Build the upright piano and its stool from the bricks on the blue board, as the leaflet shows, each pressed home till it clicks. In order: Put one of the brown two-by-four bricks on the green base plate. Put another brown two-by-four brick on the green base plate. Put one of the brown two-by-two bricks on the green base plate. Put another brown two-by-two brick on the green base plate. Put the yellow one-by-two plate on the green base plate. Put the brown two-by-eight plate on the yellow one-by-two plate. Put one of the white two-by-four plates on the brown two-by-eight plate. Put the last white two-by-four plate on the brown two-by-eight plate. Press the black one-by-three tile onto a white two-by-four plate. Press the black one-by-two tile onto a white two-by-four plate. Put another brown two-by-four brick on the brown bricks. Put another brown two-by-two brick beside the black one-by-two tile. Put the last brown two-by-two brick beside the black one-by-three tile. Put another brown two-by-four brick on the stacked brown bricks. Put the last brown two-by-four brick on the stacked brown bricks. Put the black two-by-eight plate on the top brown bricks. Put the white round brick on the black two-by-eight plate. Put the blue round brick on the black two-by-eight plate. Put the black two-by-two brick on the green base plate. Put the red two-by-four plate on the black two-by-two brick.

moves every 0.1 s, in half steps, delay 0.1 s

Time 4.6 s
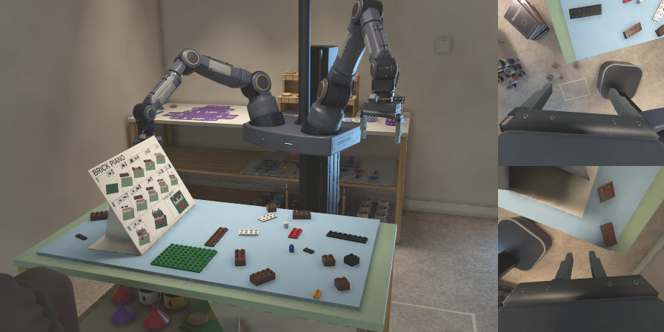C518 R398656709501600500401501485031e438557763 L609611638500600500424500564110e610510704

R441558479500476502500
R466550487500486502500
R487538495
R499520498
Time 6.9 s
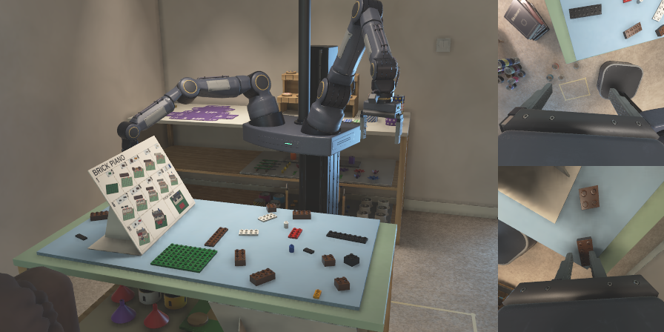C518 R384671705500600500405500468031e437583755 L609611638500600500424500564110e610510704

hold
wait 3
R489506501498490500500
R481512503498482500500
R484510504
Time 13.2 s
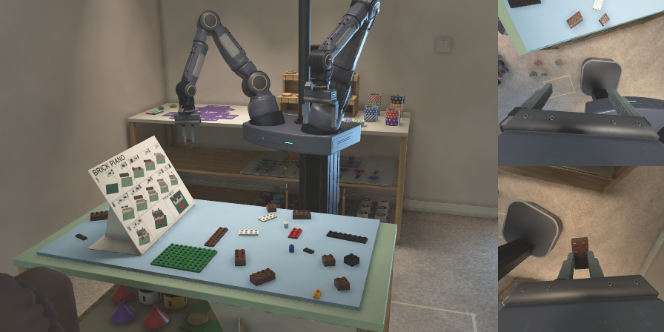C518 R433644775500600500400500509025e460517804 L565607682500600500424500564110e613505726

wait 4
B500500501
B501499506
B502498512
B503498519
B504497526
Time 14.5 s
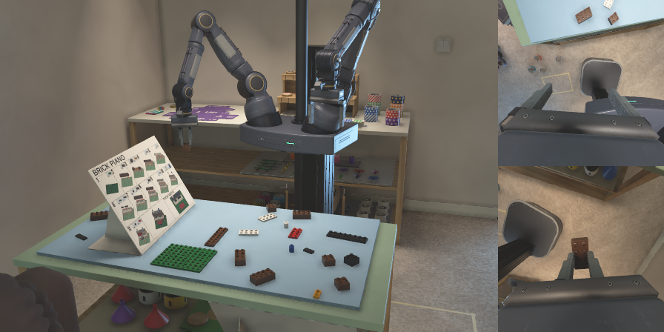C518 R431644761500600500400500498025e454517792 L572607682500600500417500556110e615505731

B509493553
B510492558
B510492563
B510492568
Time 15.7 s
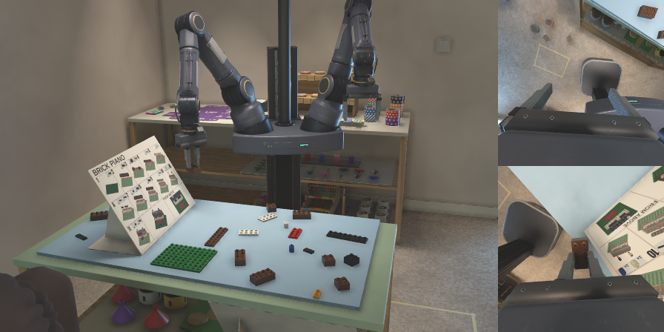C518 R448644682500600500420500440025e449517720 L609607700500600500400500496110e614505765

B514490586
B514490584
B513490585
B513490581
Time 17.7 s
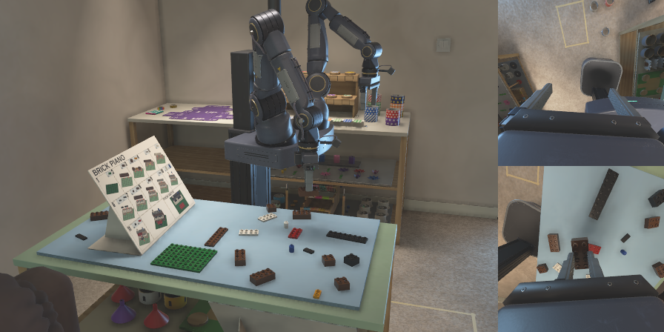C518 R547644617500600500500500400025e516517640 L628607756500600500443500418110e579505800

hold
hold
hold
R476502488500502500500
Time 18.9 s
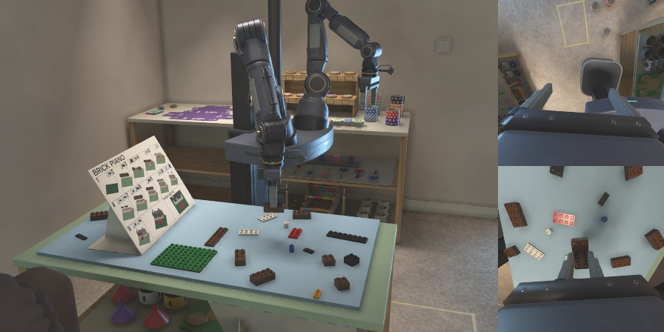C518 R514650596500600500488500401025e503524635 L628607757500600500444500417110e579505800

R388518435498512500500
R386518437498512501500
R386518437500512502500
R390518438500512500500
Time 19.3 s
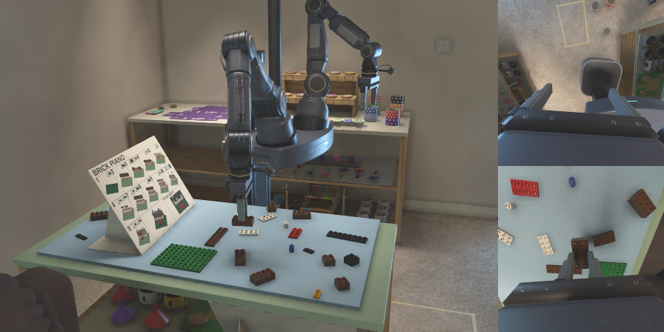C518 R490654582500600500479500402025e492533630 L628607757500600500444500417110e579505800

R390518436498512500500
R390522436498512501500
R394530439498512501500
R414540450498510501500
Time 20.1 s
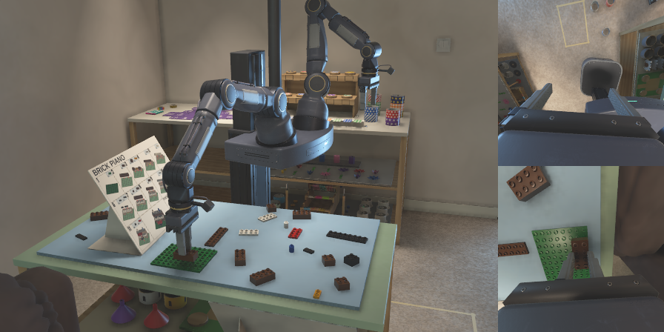C518 R451669560500600501465501406025e477567619 L628607757500600500444500417110e579505800

hold
R502498500500500502500
hold
hold
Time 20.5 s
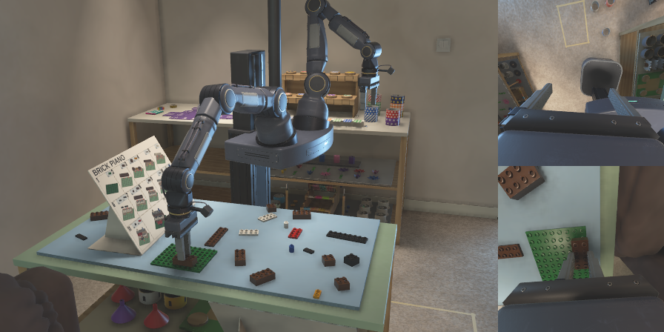C518 R451671559500600500465500406025e477569619 L628607757500600500444500417110e579505800

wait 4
R502496500
hold
hold
hold
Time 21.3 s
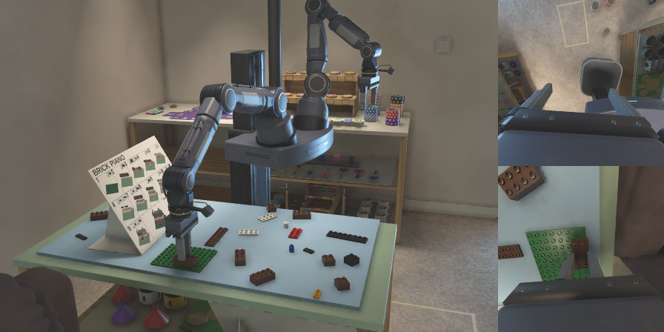C518 R451671559500600500465500406025e477569619 L628607757500600500444500417110e579505800

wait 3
R503500503
R505504503
R505504503
R501504502
R500504502
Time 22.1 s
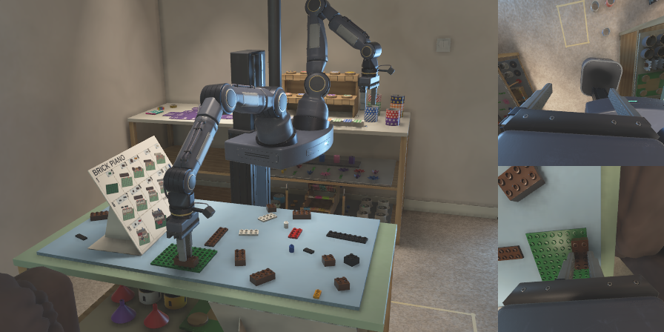C518 R452672559500600500465500406025e477569619 L628607757500600500444500417110e579505800

R500504502
hold
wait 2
R501508502
R501514502
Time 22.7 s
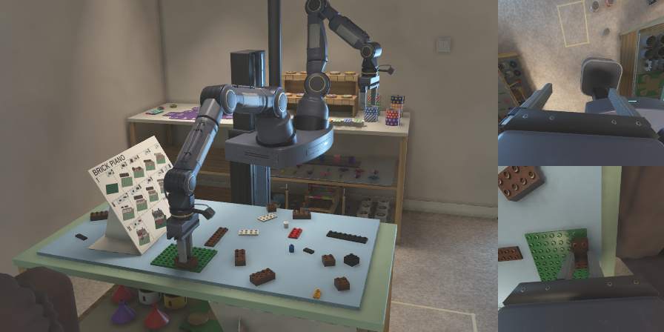C518 R452673559500600500465500406025e477570619 L628607757500600500444500417110e579505800

R501518502
R500522502
hold
hold
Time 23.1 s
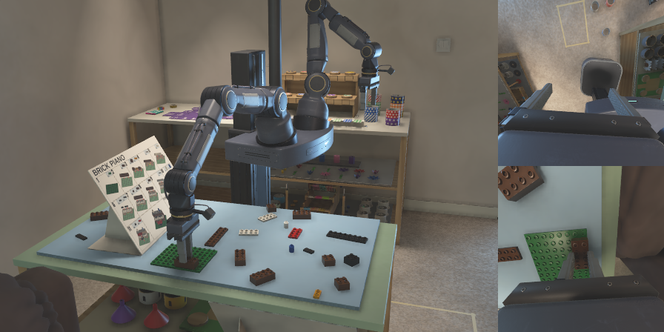C518 R452674559500600500465500406025e477571619 L628607757500600500444500417110e579505800

hold
R500508502500500500510
R500500502500500500506
R500498502
hold
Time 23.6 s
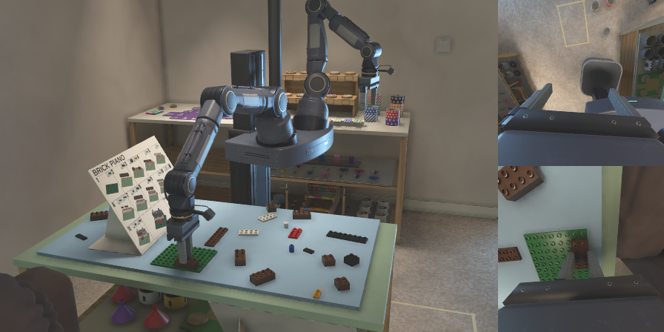C518 R452674559500600500465500406025e477571619 L628607757500600500444500417110e579505800

hold
hold
hold
R504474501500496500500
R515452498500490500500
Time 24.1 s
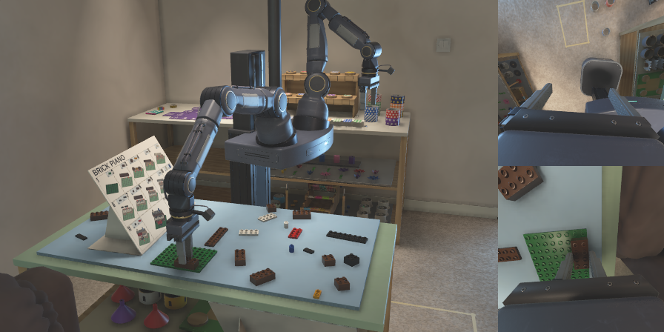C518 R452674559500600500465500406031e477571619 L628607757500600500444500417110e579505800

R547442483500474500500
R579450472500460500500
R598466462500454500500
R611480459500450500500
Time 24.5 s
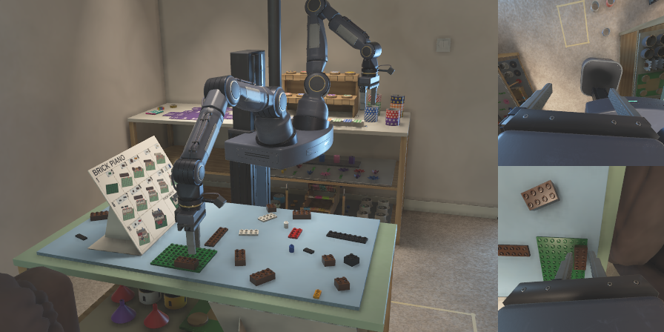C518 R461664556500600500482500402031e481562618 L628607757500600500444500417110e579505800

R616494457500450500500
R613502460500450500500
R610510461500450500500
R604516462500454500500
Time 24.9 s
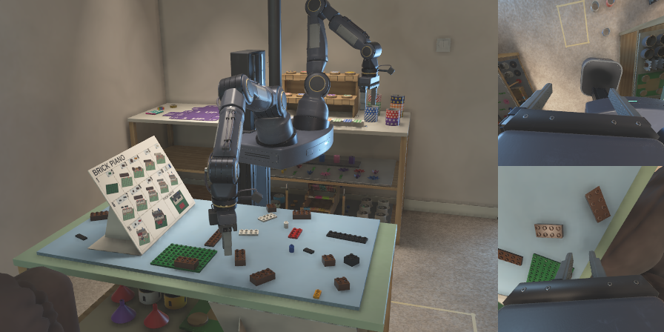C518 R482662548500600500515500401031e492563613 L628607757500600500444500417110e579505800

R586528470500460500500
R565540477498468500500
R534540488498482500500
R513532497
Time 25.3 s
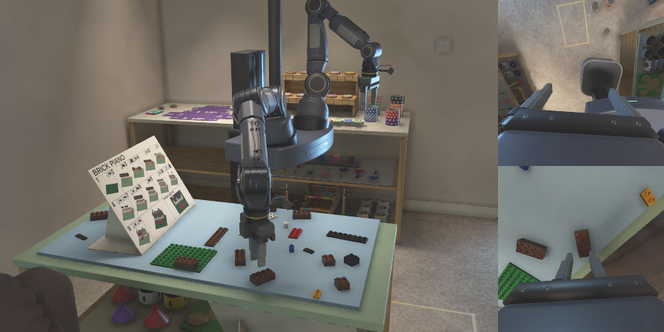C518 R504668539500600501548501412031e502573609 L628607757500600500444500417110e579505800

R501516502
hold
hold
hold
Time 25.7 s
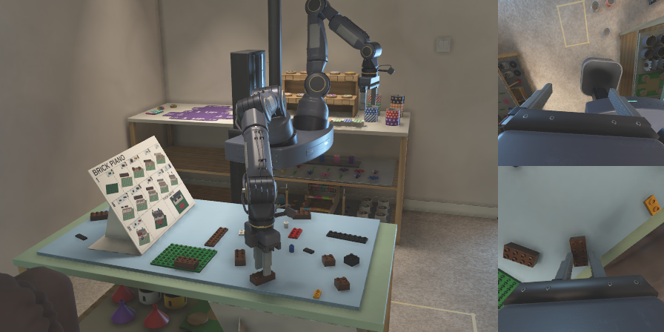C518 R506673539500600500550500414031e504577608 L628607757500600500444500417110e579505800

hold
hold
R497496503
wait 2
R500498502
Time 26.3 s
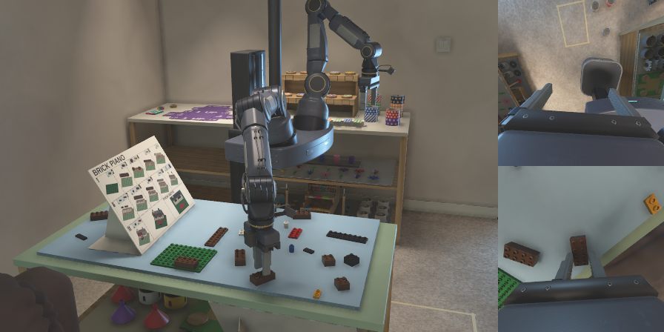C518 R506673539500600500550500414031e503577608 L628607757500600500444500417110e579505800

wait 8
R501502506500496500500
R500508508500492500500
R499510506
R499508504
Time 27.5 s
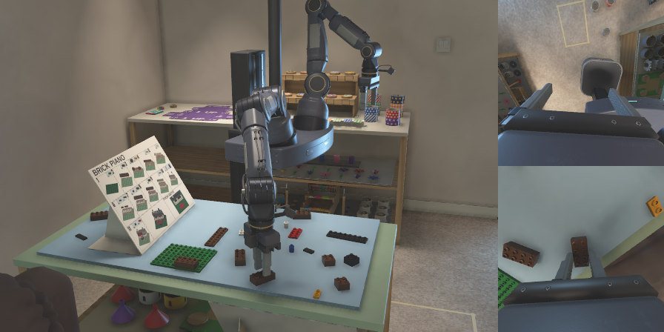C518 R506673539500600500552500415031e503577608 L628607757500600500444500417110e579505800

hold
R499500504
R499498504500500500483
hold
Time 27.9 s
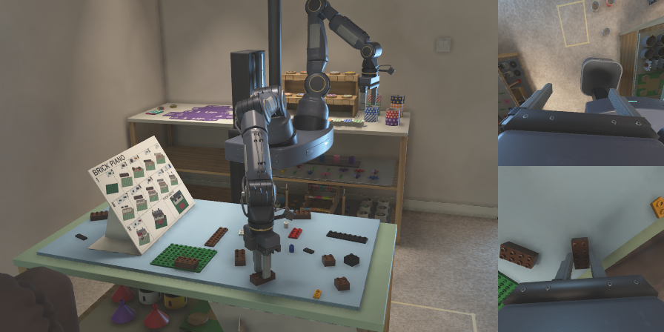C518 R506675540500600500553500415031e503578608 L628607757500600500444500417110e579505800

hold
R501498502
hold
hold
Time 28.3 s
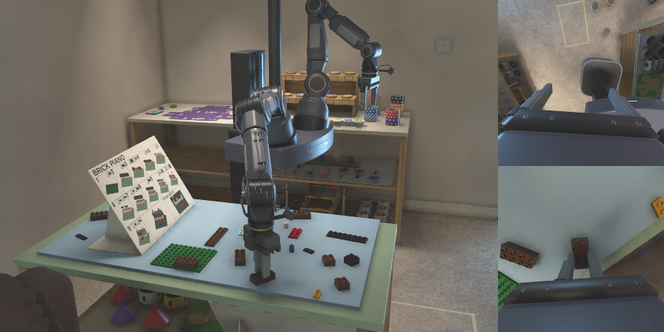C518 R506675540500600500553500415025e503578608 L628607757500600500444500417110e579505800

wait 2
R493476504500504500500
R481452510500510500500
R450438521500524500500
R418442533500534500500
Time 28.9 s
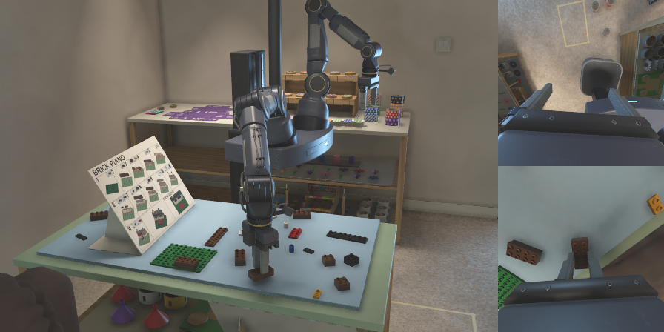C518 R504671540500600500550500414025e502574609 L628607757500600500444500417110e579505800

R398456539500540500500
R389470543500542498500
R384480545500542500500
R382482545500542500500
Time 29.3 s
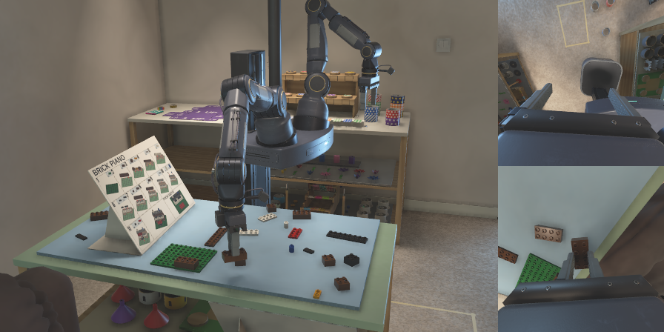C518 R484661548500600500524500403025e491562614 L628607757500600500444500417110e579505800

R384484545500542500500
R384488545500542500500
R384494545500542500500
R389500543500540500500
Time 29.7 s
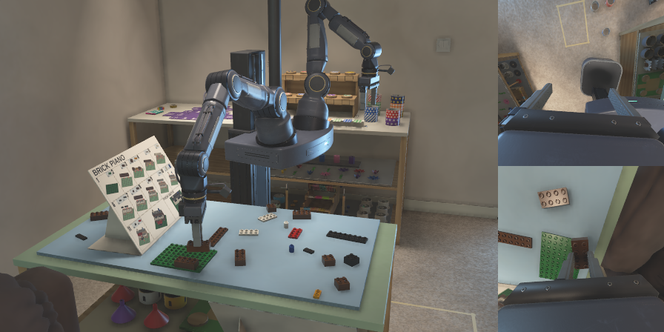C518 R459659557501600500493500400025e480559620 L628607757500600500444500417110e579505800

R409516535500534500500
R429530528500528502500
R463536516500514502500
R486532507
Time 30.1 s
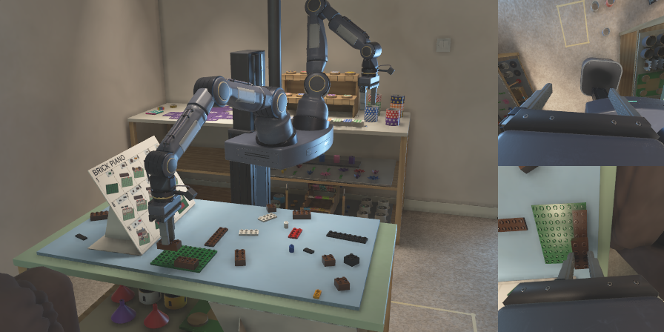C518 R438662564501600500467500406025e472565624 L628607757500600500444500417110e579505800

R498518501500500500500
R500504502
hold
hold
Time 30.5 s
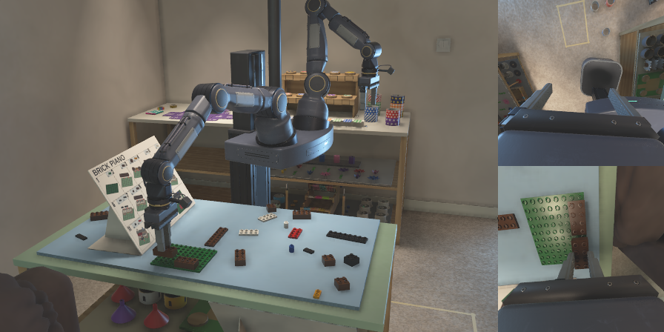C518 R436667565500600500465500406025e471569623 L628607757500600500444500417110e579505800

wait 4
R502498500
hold
hold
hold
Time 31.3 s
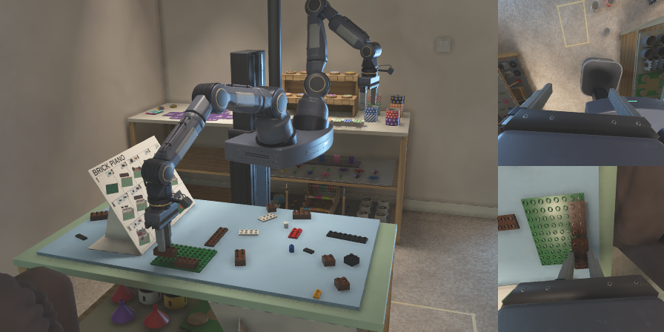C518 R436667565501600500465500406025e471569623 L628607757500600500444500417110e579505800

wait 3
R501504502
R501510502
R501518502
R500522502
R500518502
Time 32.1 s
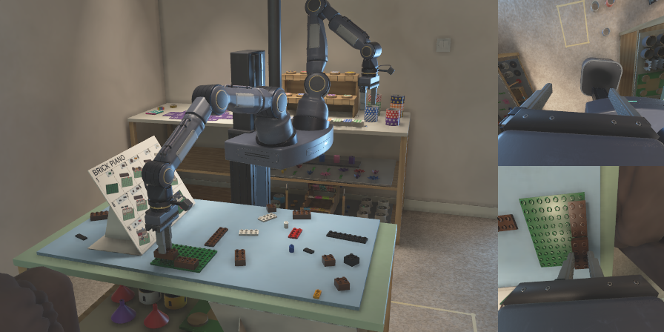C518 R436669565501600500465500406025e471570623 L628607757500600500444500417110e579505800

R500512502
R502506500
R504504501
hold
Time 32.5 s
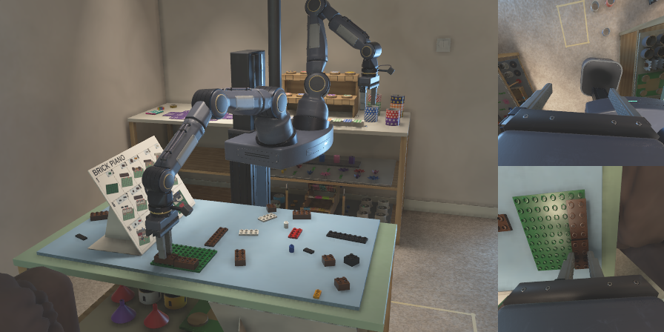C518 R436673565501600500465500406025e470573622 L628607757500600500444500417110e579505800

hold
hold
R501510502
R501518502
R501524502
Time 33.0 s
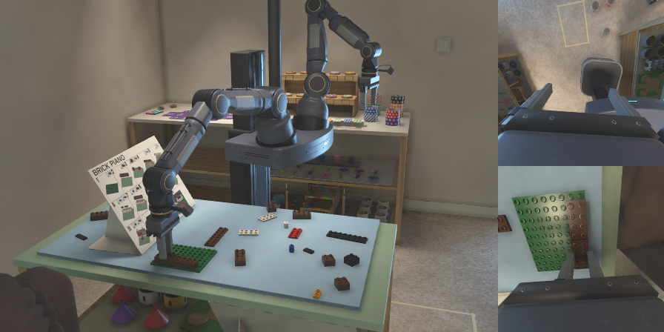C518 R437673565500600500465500406025e471573622 L628607757500600500444500417110e579505800

R501528502
hold
hold
R501510502500500500510
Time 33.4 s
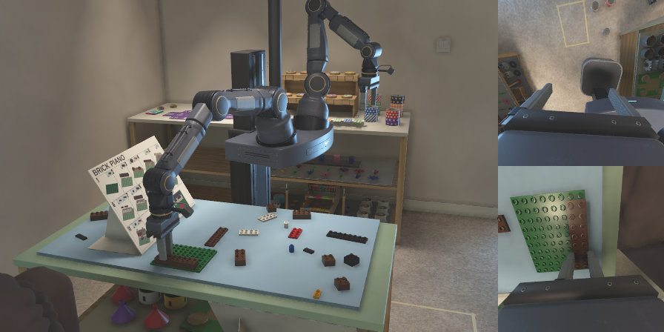C518 R437674565500600500465500406025e471575622 L628607757500600500444500417110e580505800

R501500502500500500506
R501498502
hold
hold
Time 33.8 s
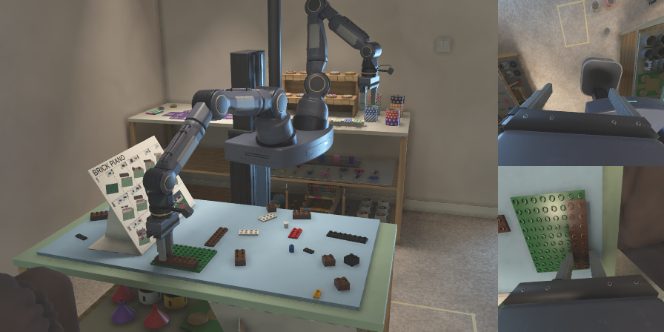C518 R437674565500600500465500406030e471574622 L628607757500600500444500417110e579505800

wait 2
R506474501
R518450500500498500500
R552438496500492500500e517432506
R589446497500488500514
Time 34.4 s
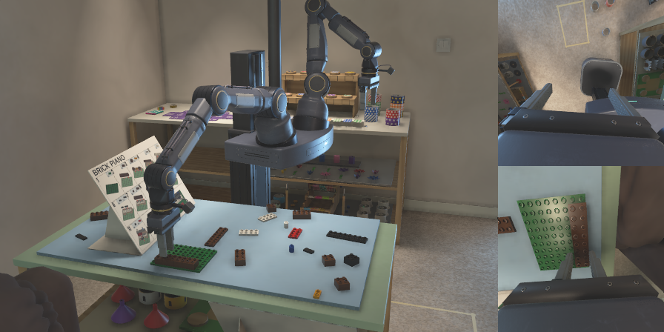C518 R437671565500600500465500406031e471569623 L628607757500600500444500417110e579505800

R613466495500486500500
R623482495502486500500
R631494495502486499500
R627498494500486500500
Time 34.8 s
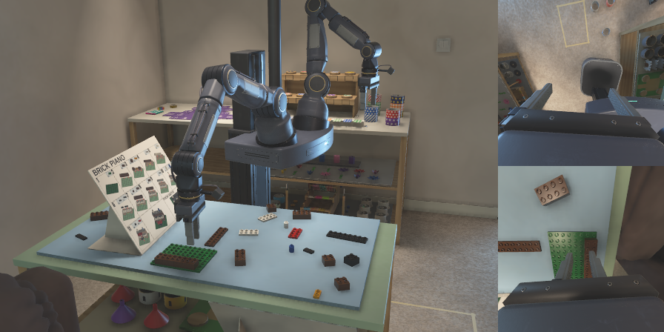C518 R461661564500600500475500403031e480554622 L628607757500600500444500417110e579505800

R627500496500486500500
R627498496500486500500
R629500495500486500500
R629498495500486500500
